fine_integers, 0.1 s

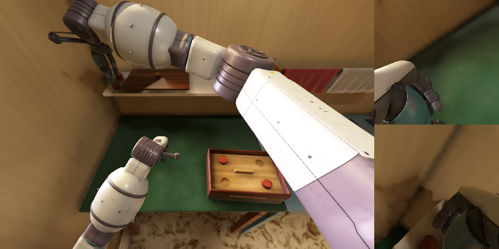R 775 328 382, 1 0 -100, 96 29 1, 51, tips 21 22 153, 30 93 155, 6 93 155. L 580 117 50, 1 1 -100, -100 -5 -1, 17, tips 21 -39 153, 30 -76 154, 6 -77 154. Base. Head 0 46. Camera 187 0 683, 70 0 -72, 0 -100 0
77461,32848,38172,18624,25152,107,5050,2102,2232,15328,3005,9323,15511,555,9322,15504,57964,11680,5012,-22665,21563,-78,1680,2130,-3935,15317,2993,-7643,15431,578,-7667,15443,0,0,0,-16,7980

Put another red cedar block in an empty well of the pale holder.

77762,32947,37072,18623,25149,107,5068,2114,2207,15329,3002,9327,15508,558,9327,15499,58020,11693,5027,-22665,21564,-81,1713,2132,-3927,15334,2992,-7623,15462,577,-7662,15469,-5,1,-1,-18,7981
